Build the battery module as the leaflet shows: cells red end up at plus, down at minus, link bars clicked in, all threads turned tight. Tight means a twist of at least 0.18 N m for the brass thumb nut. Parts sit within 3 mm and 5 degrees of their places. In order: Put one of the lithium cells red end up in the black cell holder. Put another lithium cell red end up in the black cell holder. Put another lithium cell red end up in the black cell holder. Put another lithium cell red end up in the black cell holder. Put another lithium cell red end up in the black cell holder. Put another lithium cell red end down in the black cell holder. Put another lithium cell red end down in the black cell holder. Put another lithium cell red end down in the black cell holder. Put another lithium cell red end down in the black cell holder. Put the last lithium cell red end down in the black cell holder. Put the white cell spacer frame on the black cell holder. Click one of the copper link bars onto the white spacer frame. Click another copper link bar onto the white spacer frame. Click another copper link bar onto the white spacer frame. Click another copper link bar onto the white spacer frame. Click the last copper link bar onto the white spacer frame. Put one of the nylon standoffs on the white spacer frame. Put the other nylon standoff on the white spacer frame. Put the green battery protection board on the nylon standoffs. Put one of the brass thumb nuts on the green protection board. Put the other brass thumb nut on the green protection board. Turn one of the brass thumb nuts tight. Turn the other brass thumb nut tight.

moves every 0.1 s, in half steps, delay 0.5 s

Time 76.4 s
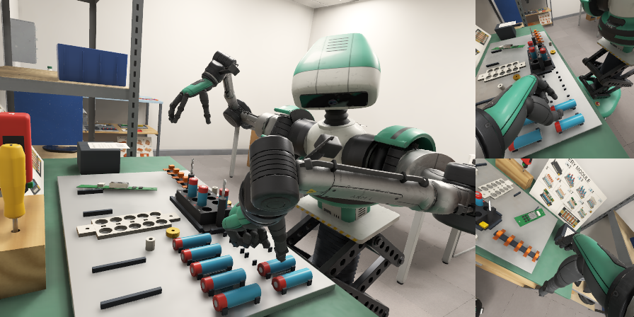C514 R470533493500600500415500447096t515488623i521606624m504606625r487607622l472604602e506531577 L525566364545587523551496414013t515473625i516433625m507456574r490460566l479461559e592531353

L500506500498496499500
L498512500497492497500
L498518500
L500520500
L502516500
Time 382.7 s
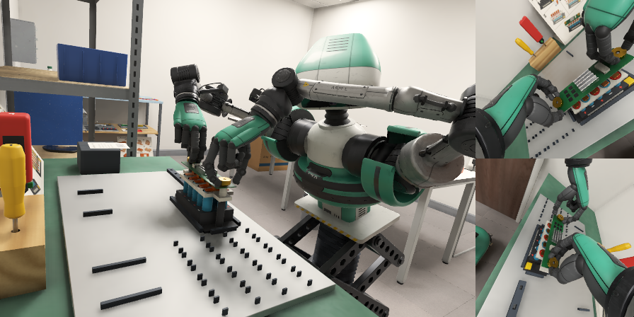C514 R481548434501600500535500406015t511531624i524559625m505562625r490543556l478542551e481519536 L503549399501600499591499541029t515475624i524431626m506431625r490460566l478461560e596502361

hold
Rt510520493i497490496m500490496
Rt502503499i499498499m500498499
Rt500499500i500501500m500501500
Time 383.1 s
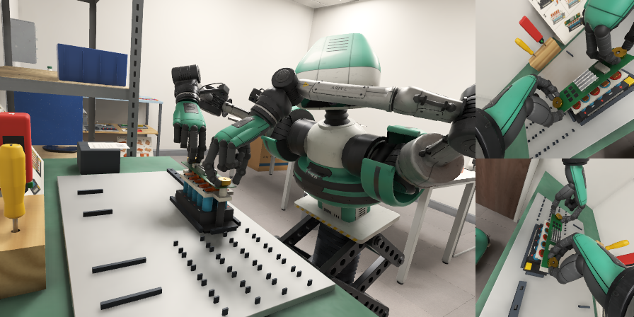C514 R481548434501600500532500405014t511531624i526559625m506562625r490543556l478542551e481519537 L503549399501600499591499541029t515475624i524431626m506431625r490460566l478461560e596502361

Rt500499500i500502500m500501500
Rt501499500i500503500m500502500
R500500500500502500500t501499500i500502500m500503500
Rt503495500i500508500m500506500r500498502l500499502
R500498502t504495500i498508500r500499504l500499503
Rt504497500i498506500m500502500r500498507l501498506
Ri498501500l501499504
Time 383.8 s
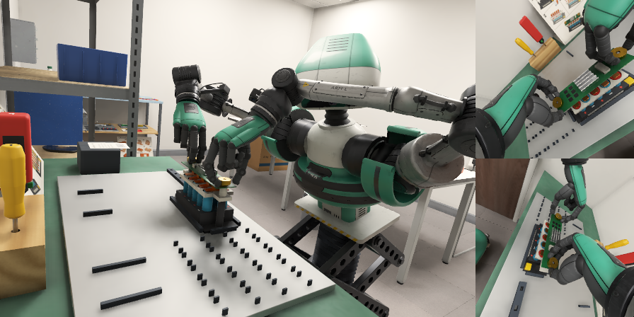C514 R481548434501600500531500405019t510528624i526561625m506564625r490543556l478542551e481518537 L503549399501600499591499541029t515475624i524431626m506431625r490460566l478461560e596502361

Rt501501500r500499503l500500503
Rr500500502l500500502
Rr500500502
hold
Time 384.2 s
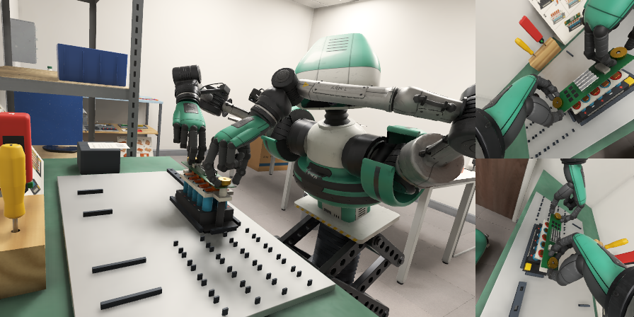C514 R481548434501600500531500405030t513524624i525569625m506569625r490542558l478541553e481518537 L503549399501600499591499541029t515475624i524431626m506431625r490460566l478461560e596502361

Rr500500502l501500501
R500494502t500495500i500506500m501506500l501500501 L502494500500502500500t500505500i500496500m500496500
R498478507t500492500i500508500m501508500 L506476499500506500500t500508500i500492500m500492500
R495462520500504502500 L514460490500508500500
R491452537500508502500l500499501 L527452477500508500500
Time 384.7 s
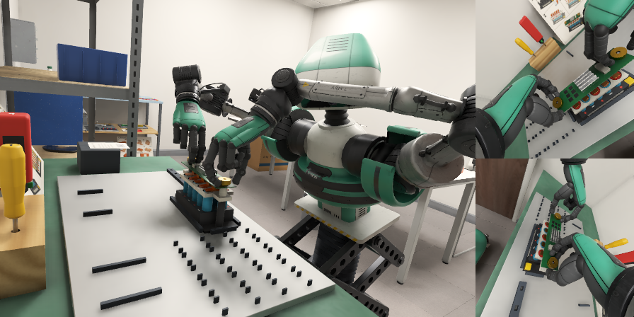C514 R481548434501600500531500405029t515524624i524568625m506569625r490541564l478540558e481518537 L503549399501600499591499541029t515475624i524431626m506431625r490460566l478461560e596502361

R485446555500512500500 L543448465500510500500
R480442569500514500500 L552442454500512500500
R479440573500514500500e523492550 L556440451500514500500
R480446569500514500500e521492542 L552444454500512500500e549528490
R482458558502512500500e516498531 L548456459500510498500
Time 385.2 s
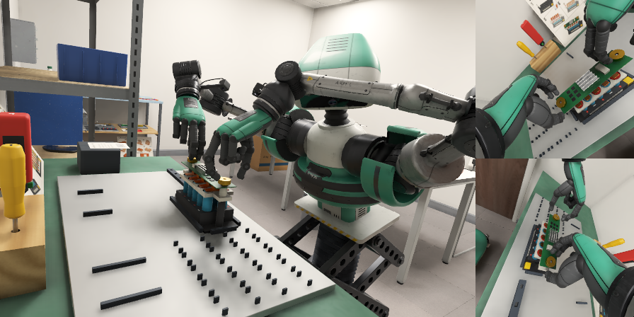C514 R480542437500600501529501404043t515518624i524576625m507576625r490541565l479540559e483517540 L505543398501600499593499537043t515482624i524424626m506424625r490460566l478461560e600503360

R485478545502508500500e513502526 L535478467500508498500
R489492532500506500500 L523492478500506500500
R496498516 L512500491
hold
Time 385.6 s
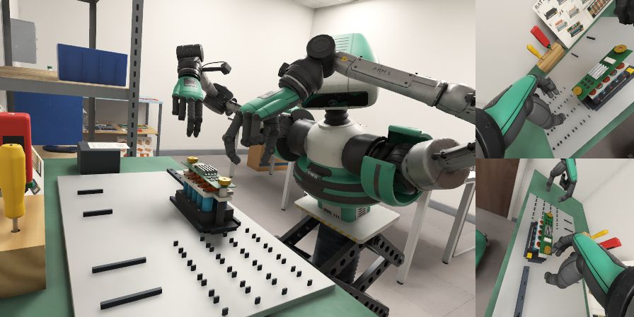C514 R476530452500600500519500402045t515517624i524576625m507577625r490541566l478539560e487516550 L516531388501600499596499529045t515483624i524423626m506423625r490460566l478461560e613508357

R500500500502500500500
hold
L500498500
hold
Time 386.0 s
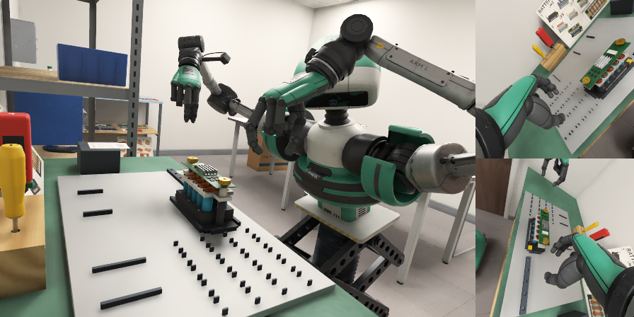C514 R473526461500600500512500401045t515517624i524576625m507577625r490541566l478539560e489517555 L522526381501600500597499523045t515483624i524423626m506423625r490460566l478461560e618511356

hold
hold
hold
hold
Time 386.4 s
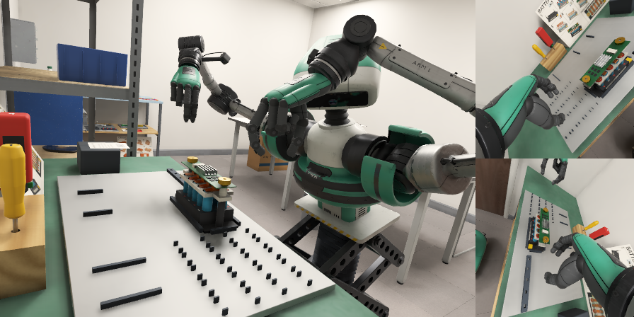C514 R473526461500600500512500401045t515517624i524576625m507577625r490541566l478539560e489517554 L522527381501600500597499523045t515483624i524423626m506423625r490460566l478461560e618511356

hold
hold
hold
hold
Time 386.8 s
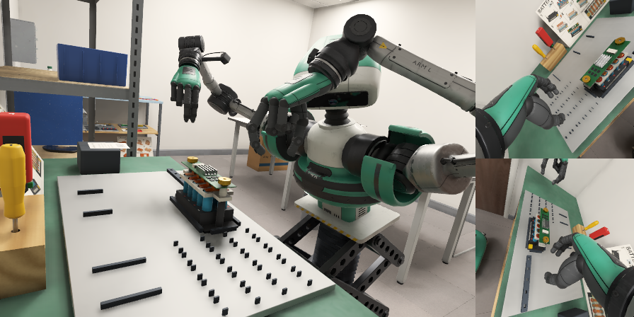C514 R473526461500600501512500401045t515517624i524576625m507577625r490541566l478539560e489517554 L522526381501600500597499523045t515483624i524423626m506423625r490460566l478461560e618511356

hold
hold
hold
hold
